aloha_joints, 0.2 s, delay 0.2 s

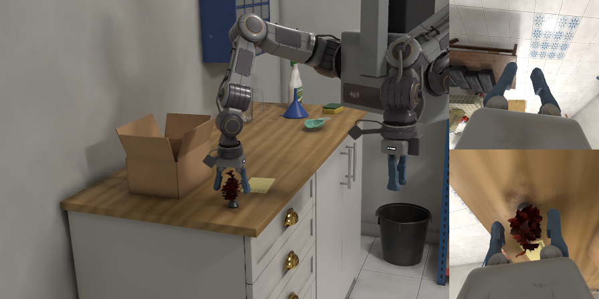R joints 116 20 27 99 35 -17 130, 401 -218 56, 0 0 -100, 55 -84 0, 72. L joints 155 32 13 124 40 -29 -90, 328 282 194, -1 0 -100, -93 -37 1, 24. Torso joints 588. Base. Camera 1191 1025 592, -51 -82 -28, -84 54 -5
[2.714, 0.551, 0.232, 2.165, 0.690, -0.506, -1.567, 0.33, 2.033, 0.351, 0.468, 1.726, 0.603, -0.303, 2.273, 1.00, 0.588, 0.000, 0.000, 0.000]

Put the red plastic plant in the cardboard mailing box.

[2.714, 0.551, 0.232, 2.165, 0.690, -0.506, -1.567, 0.33, 2.032, 0.350, 0.468, 1.726, 0.603, -0.303, 2.273, 0.69, 0.588, 0.000, 0.000, 0.000]
